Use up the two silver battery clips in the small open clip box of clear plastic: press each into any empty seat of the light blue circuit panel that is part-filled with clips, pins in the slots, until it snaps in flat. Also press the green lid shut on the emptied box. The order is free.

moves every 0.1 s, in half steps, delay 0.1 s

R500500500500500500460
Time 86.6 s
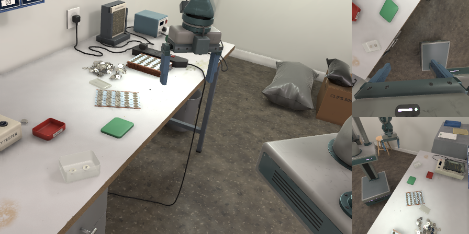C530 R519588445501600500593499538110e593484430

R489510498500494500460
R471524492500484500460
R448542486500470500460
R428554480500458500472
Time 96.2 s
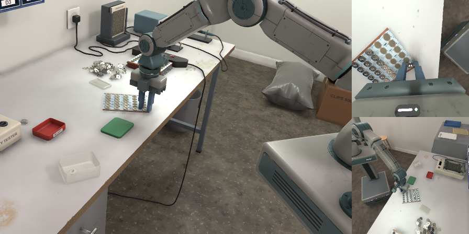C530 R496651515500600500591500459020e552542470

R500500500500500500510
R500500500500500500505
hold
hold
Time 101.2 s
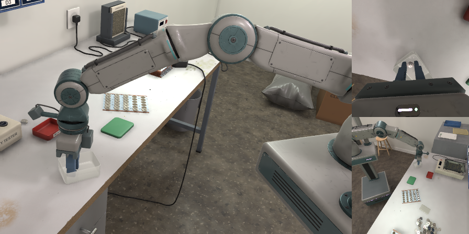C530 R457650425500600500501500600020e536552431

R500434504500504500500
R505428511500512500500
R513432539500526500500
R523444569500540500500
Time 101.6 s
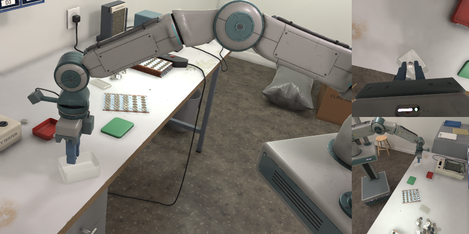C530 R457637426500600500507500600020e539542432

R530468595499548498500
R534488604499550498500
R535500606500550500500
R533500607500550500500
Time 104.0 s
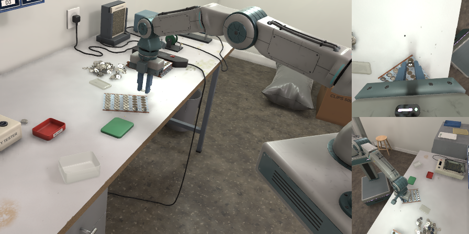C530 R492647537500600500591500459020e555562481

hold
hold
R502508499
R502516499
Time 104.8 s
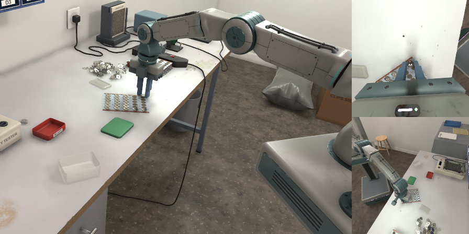C530 R492651537500600500591500459020e555565481

R500510500
R500512500
hold
hold
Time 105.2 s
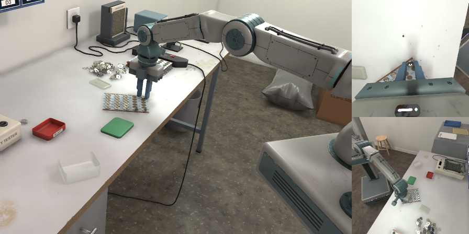C530 R492652537500600500591500459020e555566482

R500504500
R500498500
hold
hold
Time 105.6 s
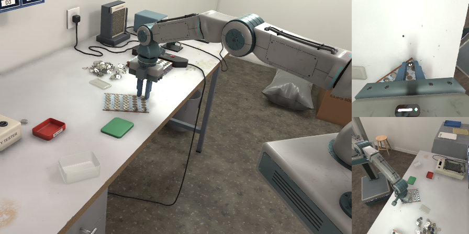C530 R492652537500600500591500459020e555565482

hold
hold
R500498500500500500510
R500498500500500500505
R500496500
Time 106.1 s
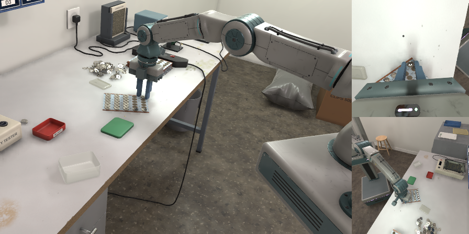C530 R492651537500600500591500459028e555565481

R502478499
R501454497
R496428486
R492418469
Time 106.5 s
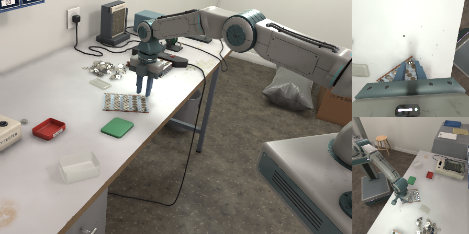C530 R492645537500600500591500459025e555558480

R484426441500498500500
R477446420
R472472404
R471488400499498498500
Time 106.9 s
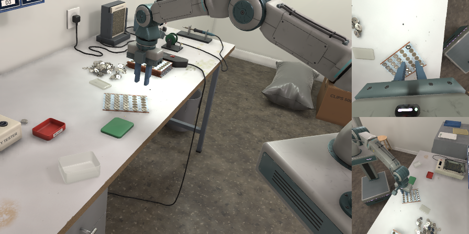C530 R488632524499600500591500459025e553541471

R472498397
R470500398500498500500
R469502396
R470504398500498500500
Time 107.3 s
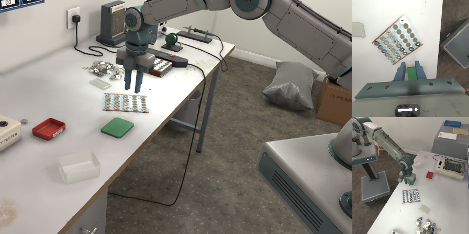C530 R482631503500600500592500461025e550534459

R474512407
R479520423
R486526449
R492528472
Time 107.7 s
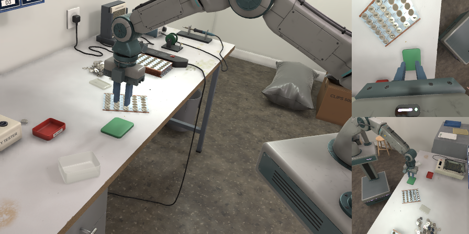C530 R477634485500600500592500461025e547533451

R496518491
R499508498
hold
hold
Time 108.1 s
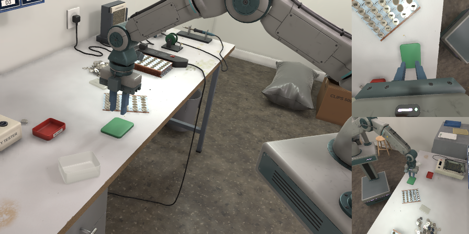C530 R477638483500600500592500461025e546535450

R502514499500500500540
R503528501500500500540
R503540501500500500540
R503538501500500500523
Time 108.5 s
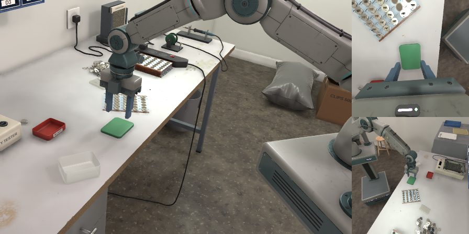C530 R477641483500600500592500461065e545538451

R503538501
R503538501
R500534500
R500526500
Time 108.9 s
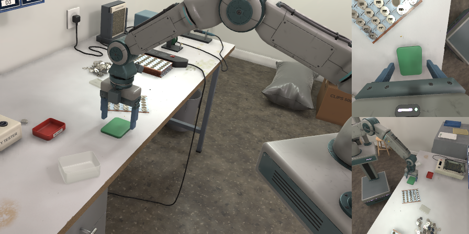C530 R477649483500600500592500461088e543542452

R500512500
hold
hold
hold
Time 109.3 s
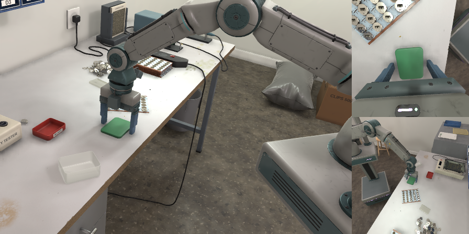C530 R477652483500600500592500461088e543543452

R500500500500500500473
hold
hold
hold
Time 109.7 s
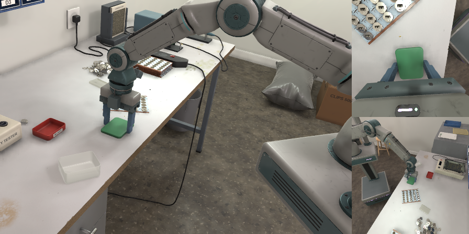C530 R477652483500600500592500461070e543543452

R500496500
R500478500
R502454499500502500500e513468501
R500426493500510500500
R495410482500520500500
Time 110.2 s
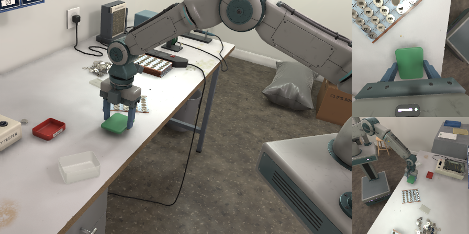C530 R477644482500600500591500459070e545538451

R488410455500526500500
R483424433500530500500
R478448410500530500500
R474472400500530500500
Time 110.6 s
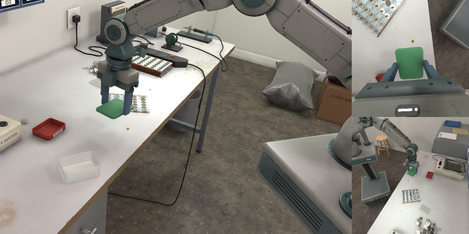C530 R474628470500600500581500441070e547528441

R474490393499530498500
R471498392499530498500
R473502391500530500500
R473504391498530501500
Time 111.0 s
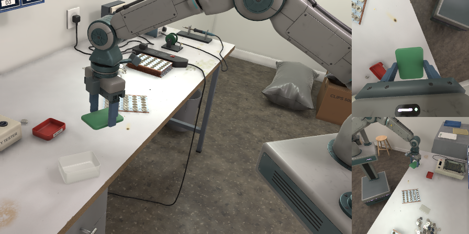C530 R468627445500600500564500423070e544529428

R475510402498528501500
R478520414500524500500
R485528443500516500500
R491528468501508502500
